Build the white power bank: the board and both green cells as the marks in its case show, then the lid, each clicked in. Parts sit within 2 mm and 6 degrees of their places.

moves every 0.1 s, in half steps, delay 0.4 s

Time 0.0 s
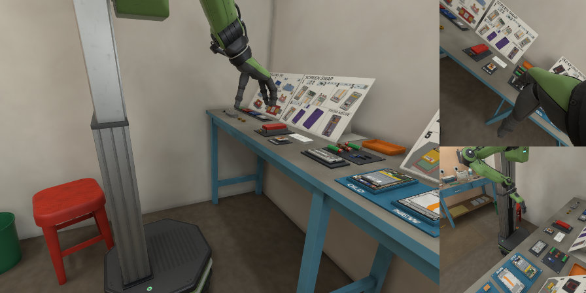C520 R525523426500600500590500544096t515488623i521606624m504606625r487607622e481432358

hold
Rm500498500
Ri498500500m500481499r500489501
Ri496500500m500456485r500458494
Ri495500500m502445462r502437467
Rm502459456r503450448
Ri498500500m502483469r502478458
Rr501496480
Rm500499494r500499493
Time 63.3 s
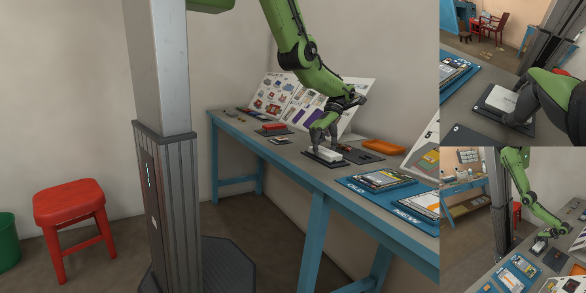C520 R592566433509597476406500466040t515509624i515584625m507544566r490541559e555487426

R499498502m500500501r500500501
R499496502501500498500
R498496499
R498494499501500496500
R500494500
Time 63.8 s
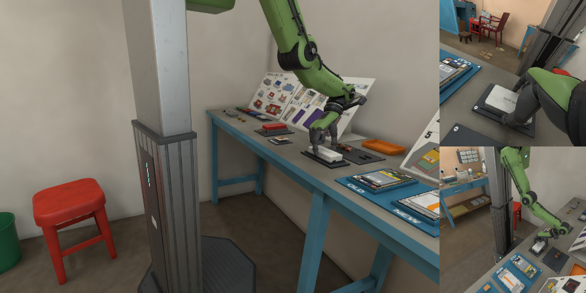C520 R592566433509597476406500466040t515509624i515584625m507543573r490540565e555487426

R500494500503498497500
R500494500
R498494499501500496500
R500494500501500496500
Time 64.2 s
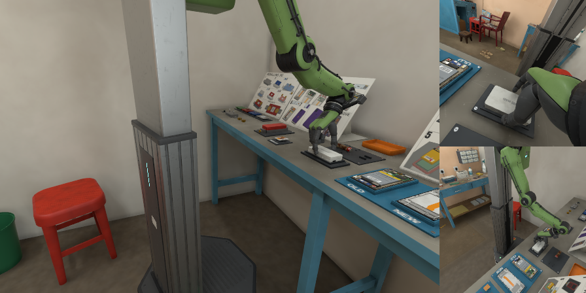C520 R592565433511597476406502466040t515509624i515584625m507543574r490540566e554488425

R498494499
R500492500503498497500
R500494500
R500496500
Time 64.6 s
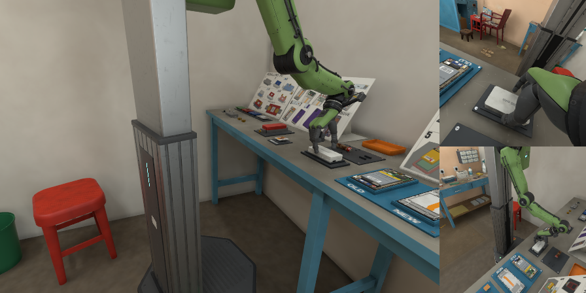C520 R592563433513597478406505466040t515509624i515584625m507543574r490540566e551490423

hold
hold
hold
Rt500508500i500491500
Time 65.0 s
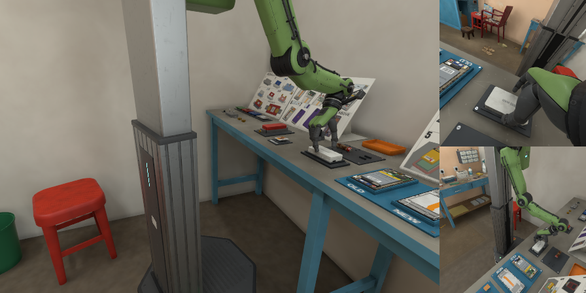C520 R592562433515597479407507465040t515509624i515584625m507543574r490540566e549491422

R500502500499502502500t500512500i500488500
R500502500497502503500t500511500i500488500
R502502501498502506500t500510500
R502500501498500506500t500508500i500495500
R502500501499500504500t500500499i500496499
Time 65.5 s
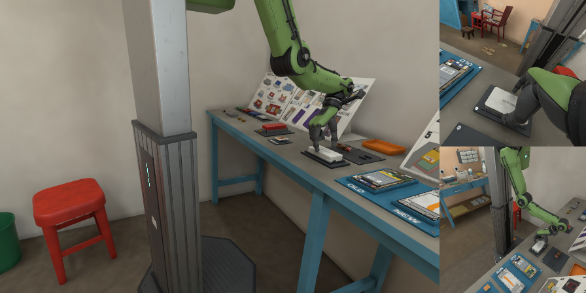C520 R592562433515597479407507465034t515512624i515580625m507543574r490540566e549491422

R500502500497500503500t500505498i501490498m500500499r500500499
R500502500497502503500t500506498i501489498m500500497r500500497
R502500501497502503500t500501500i500500501m500500501r500500501
Rt501512498i501491498m500500499r500500499
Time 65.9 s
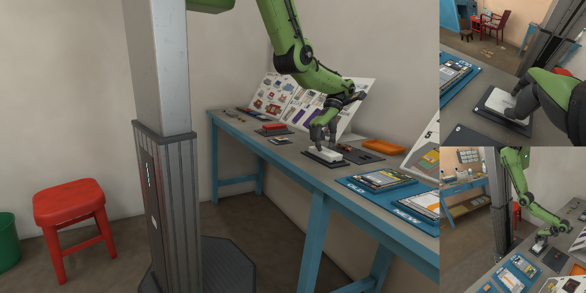C520 R592562433512597477406503466017t515525624i515570625m507543574r490540566e552489424

R499504502t500498501i499506501m500500502r500500502
R497506500t500503500i500497499m499500500r499500500
R498506499t499494502i499508502m499500502r500500501
R498508499t499493502i499507502r500500501
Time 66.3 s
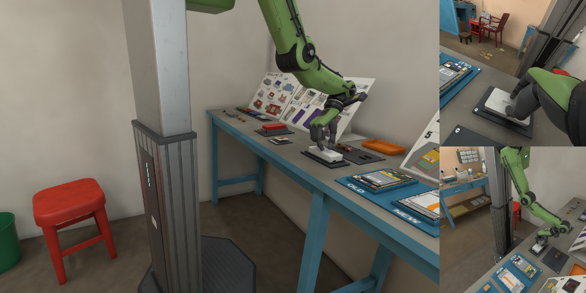C520 R592563433509596475406500466010t515528623i516563625m507543573r490540565e554488425

R498510499500500503500t499492502i499509502
R498514499t498491502i498509502
R498516499t498490502i498510502
R497518497t498488503i498511502
